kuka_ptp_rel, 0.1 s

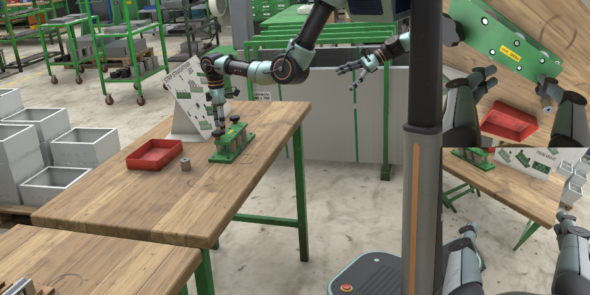R joints -38 39 109 100 -29 -9, 365 -249 141, 62 61 -49, 77 -58 25, 126, tips 0 -75 146, 12 74 147, -12 74 147. L joints 19 16 76 15 -96 -42, 514 352 103, -1 0 -100, -79 61 1, 69, tips 0 46 146, 12 -40 146, -12 -40 146. Torso joints 916. Base. Camera -792 1574 722, 68 -63 -37, -71 -70 -11

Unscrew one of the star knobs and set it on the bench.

R: PTP_REL {A1 -0.03, A2 -0.01, A3 0.07, A4 -0.09, A5 0.03, A6 0.07}
L: PTP_REL {A1 1.18, A2 0.72, A3 -2.13, A4 0.53, A5 0.82, A6 -0.82}
L: GRIP(60.5)
L: SET_thumb({thumb_x 0.0, thumb_y -1.3, thumb_z 0.5})
SET_base({forward 0.4, left -0.1, turn_left -0.04})
